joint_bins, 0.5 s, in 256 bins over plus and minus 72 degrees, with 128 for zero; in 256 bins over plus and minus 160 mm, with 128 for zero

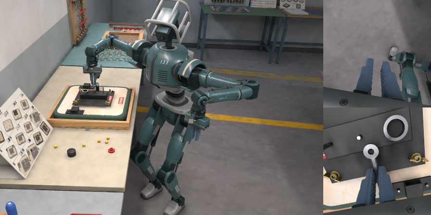R joints 93 97 -89 130 -88 93 -12, 295 -394 162, 0 0 -100, 70 -71 0, 7. L joints 71 102 -65 120 97 -93 26, 296 453 186, -1 -1 -100, 11 -99 1, 14. Torso joints 398. Base. Camera 1277 1165 1030, -63 -60 -50, -71 70 4

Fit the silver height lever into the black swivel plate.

127 125 128 128 128 128 131 0 128 128 128 128 128 128 128 33 128 128 128 128
